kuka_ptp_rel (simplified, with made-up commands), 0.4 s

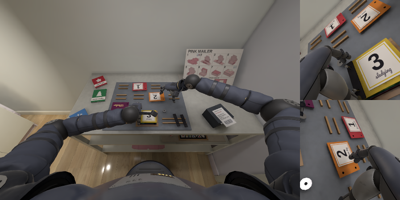R joints 68 45 -82 99 66 -47 12, 562 -121 89, 1 1 -100, 71 71 2, 95, tips 15 -8 124, 24 102 125, 6 102 125, -10 40 66, -21 40 59. L joints 45 32 -76 123 15 -93 79, 441 68 53, 1 0 -100, -100 -1 -1, 96, tips 15 9 124, 24 -103 125, 6 -102 125, -10 -40 66, -21 -39 59. Torso joints 711. Base. Head 0 52. Camera 125 0 615, 61 0 -79, 0 -100 0

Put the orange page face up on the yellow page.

R: PTP_REL {A1 -2.43, A2 -7.84, A3 1.14, A4 -3.02, A5 -17.54, A6 -6.68, A7 24.30}
R: GRIP(94.8)
L: PTP_REL {A1 6.06, A2 6.48, A3 5.05, A4 -3.94, A5 12.87, A6 13.41, A7 -16.49}
L: GRIP(95.5)
